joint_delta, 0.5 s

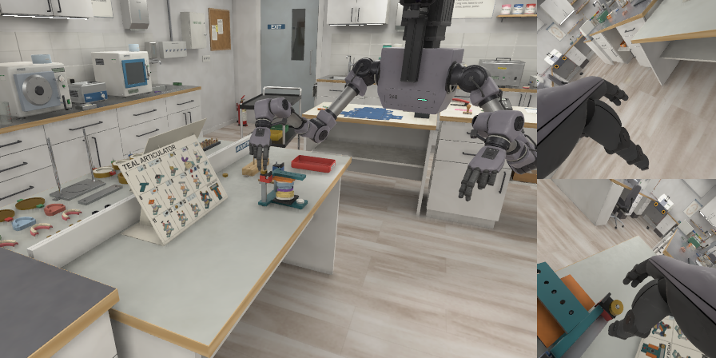R joints 34 20 90 39 -90 -25, 613 -346 184, 2 1 -100, 86 50 2, 75, tips 15 4 124, 24 90 125, 5 97 125, -11 40 66, -27 38 59. L joints 7 40 129 40 -89 16, 470 360 214, 0 0 -100, -98 17 0, 96, tips 15 10 124, 26 -103 125, 5 -104 125, -11 -40 66, -27 -37 59. Torso joints 733. Base. Camera 1635 516 650, -72 -59 -37, -64 77 0

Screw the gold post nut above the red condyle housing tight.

R497499497499506497463t500519500i498481500m500479500r500500499l500500500 Lt500500500i500500500m500499500r500500500l500500500 B500500500
